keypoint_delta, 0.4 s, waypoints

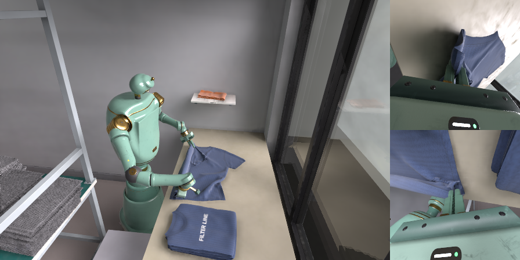R -90 1011 1077, -25 86 45, -13 43 -89, 3. L -11 1045 1669, 50 84 -21, 84 -53 -11, 5. Base. Camera 1877, 0 47 88, 100 -1 0

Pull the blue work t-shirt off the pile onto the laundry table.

R525523502479500487480495494 L500500499497502503505498502 B500500500
